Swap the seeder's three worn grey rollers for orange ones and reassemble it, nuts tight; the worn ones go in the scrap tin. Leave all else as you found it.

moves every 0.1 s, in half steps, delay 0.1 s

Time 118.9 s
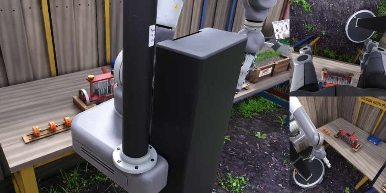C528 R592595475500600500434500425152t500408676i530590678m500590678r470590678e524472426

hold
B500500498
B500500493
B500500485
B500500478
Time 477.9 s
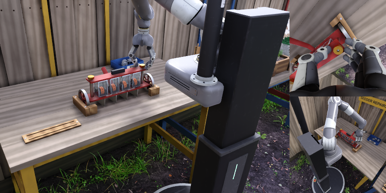C528 R501634599500600500600500499040t500467676i530530678m500530678r470530678e490509518

R500500500500394500500
R503498501500392500500
R500498500500392500500e541468527
R500500500500394500500
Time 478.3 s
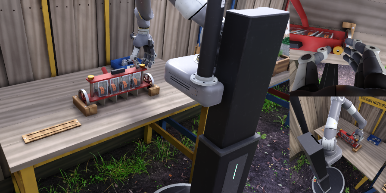C528 R500634599500600500569500573040t500467676i530530678m500530678r470530678e500500524

R500500500500394500500
R500500500500394500500
R500500500500392500500
R500500500500392500500e537482525
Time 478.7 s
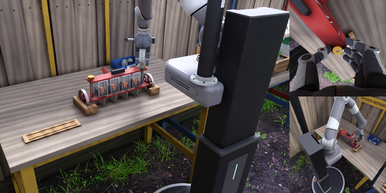C528 R500634599500600500494500600040t500467676i530530678m500530678r470530678e509494530

R500498500500394500500
R502500499500394500500
R500500500500394500500
R500500500500394500500
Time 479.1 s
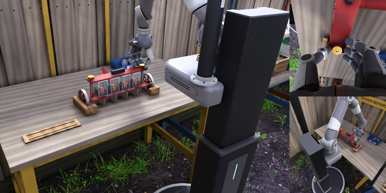C528 R500634599500600500423500563040t500467676i530530678m500530678r470530678e518490536

R500498500500392500500e532492523
R503500501500396500500
R503500501500412500500
R503500501500432500500
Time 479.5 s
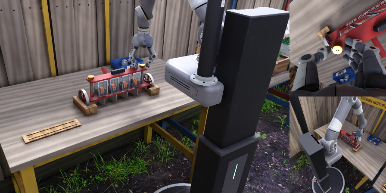C528 R500634599500600500401500487040t500467676i530530678m500530678r470530678e525488541

R503500501500462500500
R500500500
hold
hold
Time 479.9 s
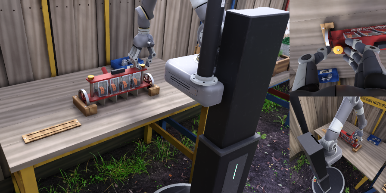C528 R501634599500600500410500456040t500467676i530530678m500530678r470530678e529487544

Rt500505500i500496500m500496500r500496500
Ri500490500m500490500r500490500
Rt500506500i500495500m500496500r500496500
Rt500506500i500495500m500495500r500495500
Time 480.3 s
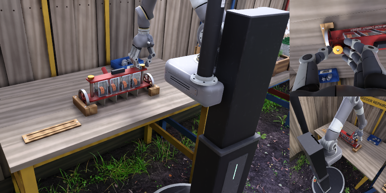C528 R501634599500600500410500457031t500471676i530525678m500525678r470524678e529487544

Rt500505500i500497500m500501500r500497500
Rt500510496i500495498m500494498r500495498
Rt500520491i500490496m500488496r500490496
Rt500523490i500489496m500485495r500490496
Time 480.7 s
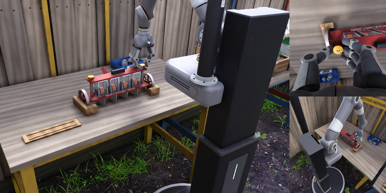C528 R501634599500600500410500457027t500475676i530520677m500525678r470520677e529487544

R499498498500504500500t500519492i500493498
R496498498500526500500t500519493i500496500m500484496r500496500
R496498498500552500500t500517494r500499501
R496498498500578500500t500514495i500500501m500484496
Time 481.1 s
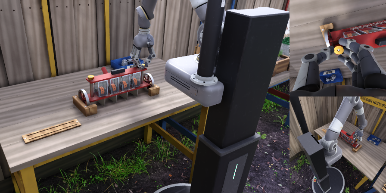C528 R501634599500600500405500469025t500478675i530511674m500526678r470511674e528487543

R495498496500596500500t500512496i500502501m500487497r500502501e461508472
R494498497499604498500t500509497i500504501m500489497r500503501
R494498497499606498500t500507498i500505502m500490498r500505502
R495500498500606500500t500505498i500505501m500492498
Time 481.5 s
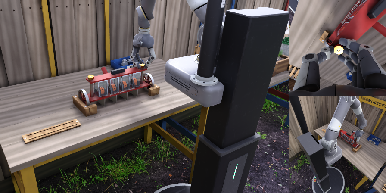C528 R501634599500600500408500539025t500477676i530513676m500525678r470513675e522489539

R495500498500606500500t500504498r500504501
R495500498500606500500t500504499i500503501
R497500499502606499500m500492498e455518468
R498500501500606500500t500507498i500499500m500491498r500499500
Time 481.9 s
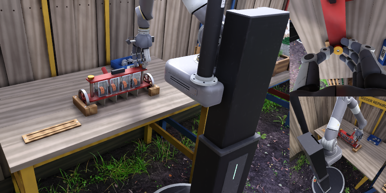C528 R500634598500600500464500593026t500476676i530518677m500525678r470518677e514491534

R498500501500604500500t500508497
R500500500500604500500i500498499m500490497
R500500500500604500500t500507498e454532467
R500500500500604500500t500506498m500492498
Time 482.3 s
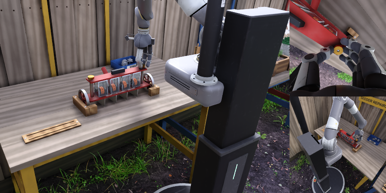C528 R500634598500600500542500591025t500477675i530516677m500525679r470517677e505496527

R500500500500604500500
R500500500500604500500m500491497
R500500500500604500500i500501500m500490497
R500500500500604500500t500505498
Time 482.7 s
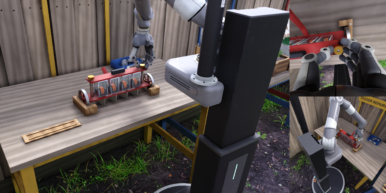C528 R500634599500600500594500533025t500477676i530516676m500525679r470516677e495504521

R500500500498604501500r500501500e459550473
R499500498498604501500t500505499m500491498
R499500498500604500500t500506498i500499500m500490497r500499500
R499500498500604500500t500507498r500499500
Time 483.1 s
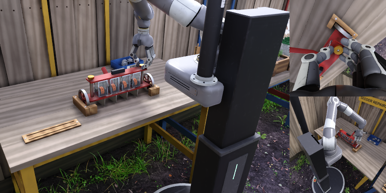C528 R500634599500600500590500456025t500477676i530517676m500525679r470517677e486514515

R500500500500602500500t500506498
R500500500500586500500m500491497
R500500500500566500500t500505499i500500501m500491498r500501500
R500500500498538501500i500501501m500492498
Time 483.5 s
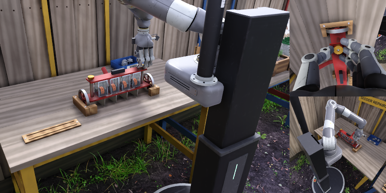C528 R500634599500600500540500408025t500477676i530516676m500525679r470516677e480525511

hold
Rt500504499
Rt500503499i500501500m500493498r500501501
R497500499t500502499m500495498
Rt500501500m500498500r500501500
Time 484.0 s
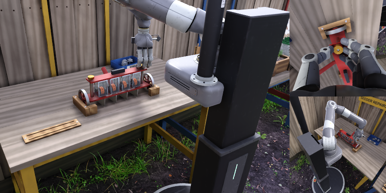C528 R500634599500600500530500405026t500476676i530517677m500525679r470518678e479527510

Rt500499500m500501500r500500499
Rt500498500i500502500m500502500r500502499
Rt500497500i500503500m500503500r500503500
Rt500496500i500505500m500504500r500505500
Rt500494500i500509501m500506500r500508501
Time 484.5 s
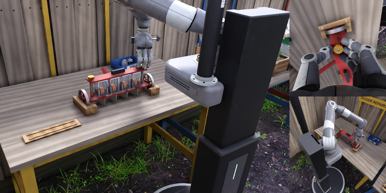C528 R500634599500600499530500405030t500474676i530519677m500527679r470519677e479527510

Rm500505499r500507501
Rt500498500r500505501
Rm500499499
Rm500496500
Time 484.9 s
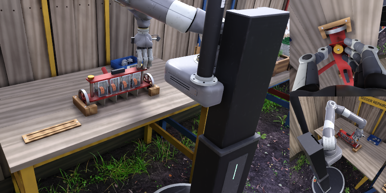C528 R500634599500600499530500405041t500469676i530527678m500533678r470527678e479527510

Ri500501500r500501500
hold
hold
Rt500506500i500495500m500495500r500495500
Rm500495500
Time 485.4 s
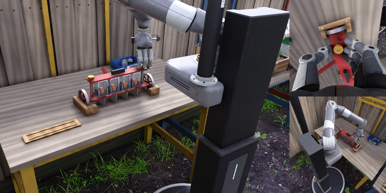C528 R500634599500600500530500405037t500469676i530528678m500529678r470528678e479527510

Rt500506500i500495500m500495500
Rt500502499i500499500m500499500r500501500
Rt500505498i500498499m500497499r500499499
Rt500505498
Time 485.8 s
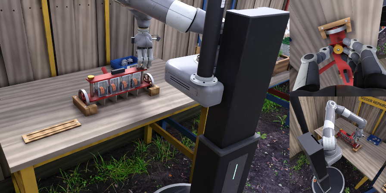C528 R500634599500600500530500405028t500475676i530523678m500526679r470524678e479527510

R503500501500510500500t500507498i500497499m500495498r500496499
R503500501500526500500
R502500499500544500500t500507498i500497500m500494499r500497500
R503500498502560499500t500507498r500498500
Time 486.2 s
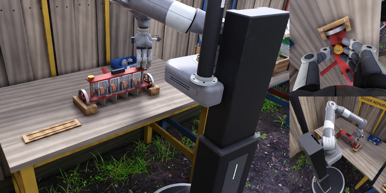C528 R500634599500600499517500401026t500477675i530520677m500526678r470521677e479529510

R503498498500564500500t500508498m500493499r500498500
R503500498500558500500t500509497i500498499m500492498r500498500
R503500498500550500500t500511497i500497499m500492498r500498500
R502500496500544500500t500511496m500491497r500497499e491530492
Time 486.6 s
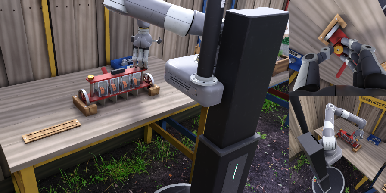C528 R501634599500600500473500404025t500477676i530518677m500525679r470519677e476535508

R502500496500538500500t500512496i500498499m500490497
R502500496500534500500
R502500496500532500500t500511496m500491497
R502500496500528500500t500509497i500501501m500491498r500501501
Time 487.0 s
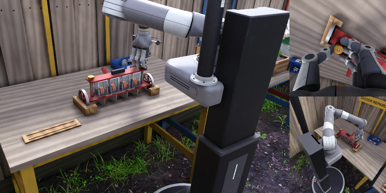C528 R501634599500600500448500415025t500477676i530516676m500526678r470516676e474541507

R502500496500520500500
Rt500508498m500491498
Rm500492498r500501500
Rt500507498i500501500
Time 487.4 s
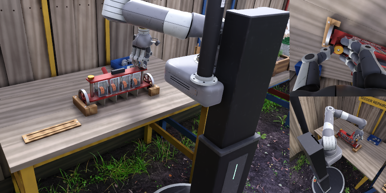C528 R501634599500600500438500421026t500477676i530517677m500526679r470517677e474543506

Rt500506498m500493498r500501500
R500500500r500501500
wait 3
Rt500503499m500496499
R501500497t500501500m500499500
R500500496t500499500i500501500m500501500r500501500
Rt500498500i500503500m500503500r500503500
Rt500497500i500504500m500504500r500504500
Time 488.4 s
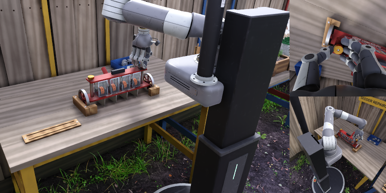C528 R501634599500600500438500421029t500475676i530518677m500527679r470519677e474543506

Rt500494499i500508500m500506499r500507500
Rt500484499i500516501m500512499r500515501
Rt500478499i500523501m500518499r500522501
Rt500483500m500513500r500518501
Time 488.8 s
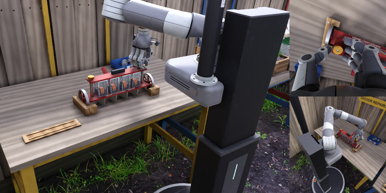C528 R501634599500600500438500421048t500465676i530530677m500537678r470530678e474543506

Rt500491500m500506500
hold
Rr500502500
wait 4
R500490500
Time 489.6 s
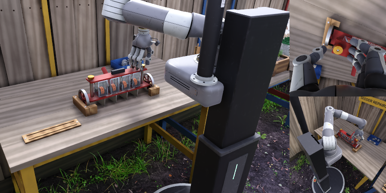C528 R501634599500600500438500421070t500453676i530545678m500546678r470545678e474543506

R500470500
R502454495500496500500e501490490
R504452482500488500500e501494481
R506458469500480500500e505478472
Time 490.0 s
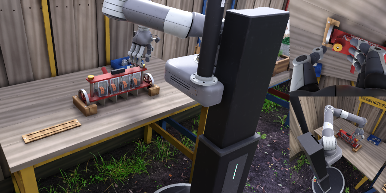C528 R501628598500600500439500421070t500453676i530545678m500546678r470545678e474541505

R509464458500472500500
R511470450500466500500
R511472446499464498500
R511472446499462498500
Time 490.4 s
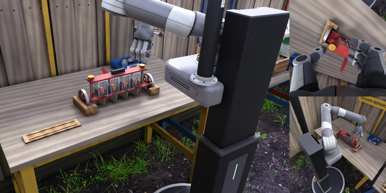C528 R503620590499600501456500410070t500453676i530545678m500546678r470545678e476533496

R511472446497462499500
R512470447497464499500
R512470447499464498500
R509472447500464500500
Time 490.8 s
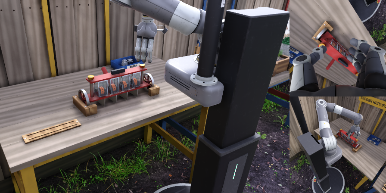C528 R505613578500600500484500401070t500453676i530545678m500546678r470545678e481522484

R509472447500464500500
R511472446499462498500
R512472447499462498500
R510472448497466499500
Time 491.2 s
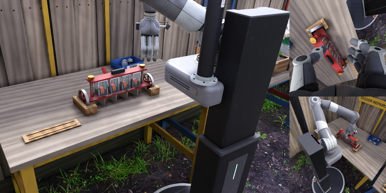C528 R507607566500600501512501401070t500453676i530545678m500546678r470545678e489513472

R508476454499470498500
R508480461499474498500
R505486472498480501500
R504490482498486501500
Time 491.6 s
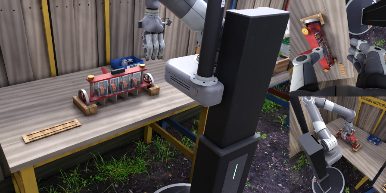C528 R509602555500600501536501407070t500453676i530545678m500546678r470545678e498506461

hold
hold
hold
hold
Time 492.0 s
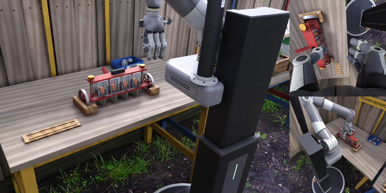C528 R509600553500600500541500409070t500453676i530545678m500546678r470545678e501504459

hold
hold
hold
hold
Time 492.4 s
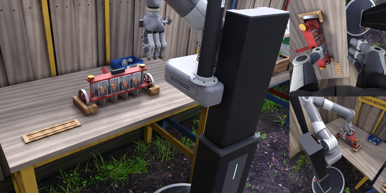C528 R509600553500600500541500409070t500453676i530545678m500546678r470545678e501504459

hold
hold
hold
hold
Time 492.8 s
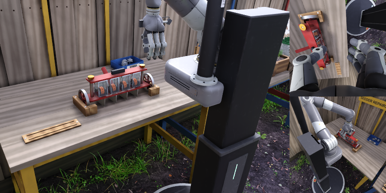C528 R509600553500600500541500409070t500453676i530545678m500546678r470545678e501504459

done
